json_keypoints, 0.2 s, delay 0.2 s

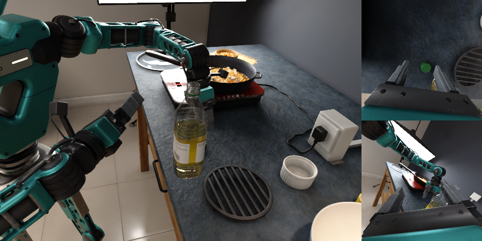R 333 111 1129, -19 98 6, 75 10 65, 94. L 434 366 978, 21 2 -98, 74 -66 14, 65. Camera 680 -266 1446, -38 73 -57, 87 49 4
{"right": {"points": [354.9, -6.7, 1121.5, 289.8, 105.2, 1091.7, 375.5, 116.7, 1166.0]}, "left": {"points": [408.7, 363.8, 1095.5, 465.0, 338.2, 984.3, 402.4, 394.2, 972.1]}}

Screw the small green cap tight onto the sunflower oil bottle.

{"right": {"points": [340.2, 5.3, 1083.1, 295.8, 130.3, 1076.7, 393.1, 115.8, 1134.4]}, "left": {"points": [435.8, 355.2, 1093.5, 477.3, 340.2, 974.1, 399.2, 373.5, 973.0]}}
